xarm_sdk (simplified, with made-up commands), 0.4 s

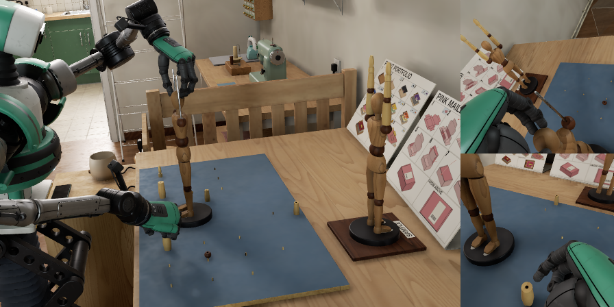R 360 -164 80, -10 57 -82, 98 18 0, 21, tips 15 22 124, 16 71 125, 6 43 74, -10 40 66, -21 39 60. L 439 7 365, -4 -5 -100, -77 64 0, 24, tips 14 -27 124, 24 -66 126, 7 -66 125, -10 -42 59, -21 -40 53. Base. Camera 385 -1271 679, 13 92 -36, 98 -16 -7
right.set_servo_cartesian([360.1, -163.6, 80.4, -179.8, -35.2, 100.0])
right.set_gripper_position(183)
right.move_thumb(15.0, 21.6, 124.0)
right.move_index(15.6, 71.2, 124.8)
right.move_middle(6.2, 43.4, 74.1)
right.move_ring(-10.0, 40.4, 66.4)
right.move_little(-21.1, 38.8, 59.9)
left.set_servo_cartesian([439.5, 6.6, 365.4, -179.9, -3.9, -129.8])
left.set_gripper_position(216)
left.move_thumb(14.3, -26.7, 124.1)
left.move_index(24.2, -66.1, 125.8)
left.move_middle(6.5, -66.3, 124.8)
left.move_ring(-9.7, -41.8, 58.9)
left.move_little(-21.2, -40.4, 53.5)
base.move(0.0, 0.0, 0.0)

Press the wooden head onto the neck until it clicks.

right.set_servo_cartesian([366.7, -153.2, 64.8, -179.8, -35.2, 100.0])
right.set_gripper_position(185)
right.move_thumb(15.1, 21.4, 124.1)
right.move_index(15.5, 71.4, 124.9)
right.move_middle(6.2, 43.4, 74.2)
right.move_ring(-10.1, 40.4, 65.5)
right.move_little(-21.6, 38.8, 60.0)
left.set_servo_cartesian([439.6, 6.5, 364.3, -179.9, -3.9, -129.8])
left.set_gripper_position(229)
left.move_thumb(14.2, -25.3, 124.1)
left.move_index(24.2, -67.0, 125.7)
left.move_middle(6.6, -67.2, 124.8)
left.move_ring(-9.7, -41.8, 58.0)
left.move_little(-21.3, -40.4, 52.5)
base.move(0.0, -0.2, 0.0)
